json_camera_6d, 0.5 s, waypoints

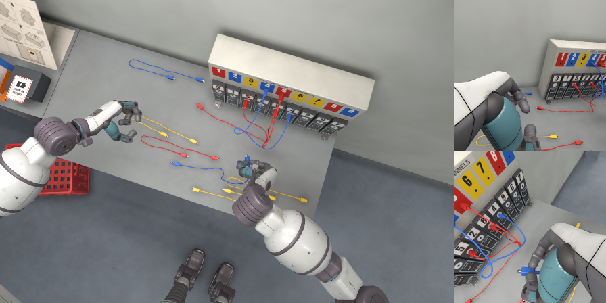R 68 37 1070, -46 -41 78, 85 3 52, 1, tips 24 42 133, 27 70 136, 8 56 79. L -294 -80 1047, 58 31 76, -24 95 -21, 13, tips 24 -34 134, 26 -82 135, 9 -54 93. Base. Camera 1286, -1 -15 -99
{"right": {"position": [0.068, 0.037, 1.070], "rotation": [0.241, -0.910, -0.338, 0.853, 0.033, 0.520], "gripper": 0.001, "thumb": [0.024, 0.042, 0.133], "index": [0.027, 0.070, 0.136], "middle": [0.008, 0.056, 0.079]}, "left": {"position": [-0.294, -0.080, 1.047], "rotation": [0.782, 0.058, -0.620, -0.239, 0.947, -0.213], "gripper": 0.013, "thumb": [0.024, -0.034, 0.134], "index": [0.026, -0.082, 0.135], "middle": [0.009, -0.054, 0.093]}, "base": [0.000, 0.000, 0.000]}

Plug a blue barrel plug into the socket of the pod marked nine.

{"right": {"position": [0.228, -0.028, 1.151], "rotation": [0.660, -0.691, -0.295, 0.679, 0.382, 0.627], "gripper": 0.000, "thumb": [0.027, 0.059, 0.125], "index": [0.031, 0.052, 0.126], "middle": [0.008, 0.056, 0.079]}, "left": {"position": [-0.294, -0.080, 1.047], "rotation": [0.782, 0.056, -0.621, -0.238, 0.947, -0.214], "gripper": 0.013, "thumb": [0.024, -0.034, 0.133], "index": [0.026, -0.081, 0.135], "middle": [0.009, -0.054, 0.092]}, "base": [0.000, 0.000, 0.000]}
